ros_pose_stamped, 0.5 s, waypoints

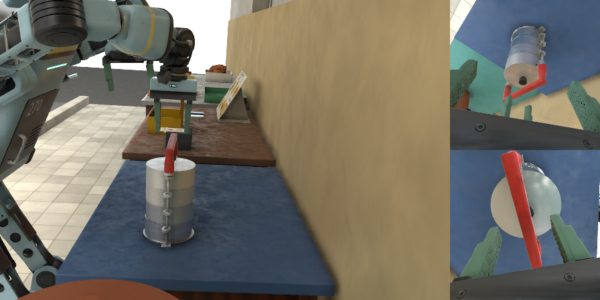R 503 -208 293, 0 -1 -100, -100 -1 0, 60. L 375 -40 368, 21 -33 -92, 85 52 1, 110. Base. Camera 583 -1345 540, 5 97 -25, 100 -3 6
right_pose: {position: {x: 0.5031, y: -0.2080, z: 0.2930}, orientation: {x: 0.712, y: -0.702, z: 0.002, w: 0.004}}
right_gripper: {position: 0.0601}
left_pose: {position: {x: 0.3750, y: -0.0402, z: 0.3681}, orientation: {x: 0.478, y: 0.855, z: -0.095, w: 0.177}}
left_gripper: {position: 0.1100}
base: {forward: 0.0000, left: 0.0000, turn_left: 0.000}

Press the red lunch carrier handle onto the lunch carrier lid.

right_pose: {position: {x: 0.5023, y: -0.2960, z: 0.3390}, orientation: {x: 0.717, y: -0.697, z: 0.002, w: 0.005}}
left_pose: {position: {x: 0.3750, y: -0.0410, z: 0.3682}, orientation: {x: 0.478, y: 0.855, z: -0.094, w: 0.177}}
base: {forward: 0.0001, left: -0.0002, turn_left: 0.000}
